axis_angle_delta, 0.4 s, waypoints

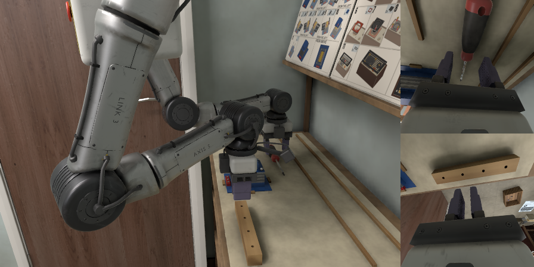R 202 -145 116, 0 0 -100, -30 -95 0, 15. L 479 146 57, 0 0 -100, 95 -31 0, 52. Base. Camera -71 -700 489, 29 89 -34, 94 -33 -5

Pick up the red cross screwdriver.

right position: 0.0 0.0 0.0; rotation: -0.34 0.05 -0.94 0.2
left position: 0.0 0.0 -0.8
base: 0.0 0.0 0.0
